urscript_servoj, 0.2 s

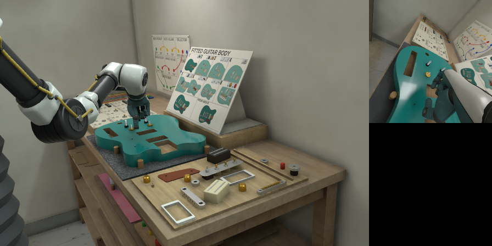R joints 27 10 79 23 -72 -23, 582 -263 922, 1 0 -100, 93 36 1, 14, tips 17 26 107, 18 68 108, 6 44 74, -10 40 66, -22 39 59. Torso joints 457. Base. Camera -462 -683 1272, 93 22 -30, 21 -98 -7
servoj([0.4756, 0.1697, 1.3870, 0.4013, -1.2574, -0.4008])
rq_move(217)
set_thumb([0.017, 0.026, 0.107])
set_index([0.018, 0.068, 0.108])
set_middle([0.006, 0.044, 0.074])
set_ring([-0.010, 0.040, 0.066])
set_little([-0.022, 0.039, 0.059])
set_torso([0.457])
set_base([0.000, 0.000, 0.0000])

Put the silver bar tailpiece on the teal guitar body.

servoj([0.4755, 0.1699, 1.3869, 0.4009, -1.2573, -0.3993])
rq_move(204)
set_thumb([0.018, 0.020, 0.114])
set_index([0.017, 0.075, 0.116])
set_middle([0.006, 0.045, 0.084])
set_little([-0.021, 0.039, 0.059])
set_base([0.000, 0.000, -0.0001])
